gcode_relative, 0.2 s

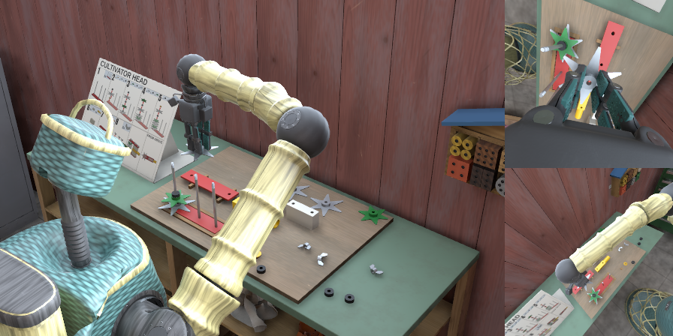R 654 202 202, 0 0 -100, 100 -9 0, 21. Camera -588 -949 1194, 67 52 -54, 60 -80 -3

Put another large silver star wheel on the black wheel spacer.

G91 G1 X-44.4 Y17.5 Z5.6 A0.0 B0.0 C0.0 S13.5
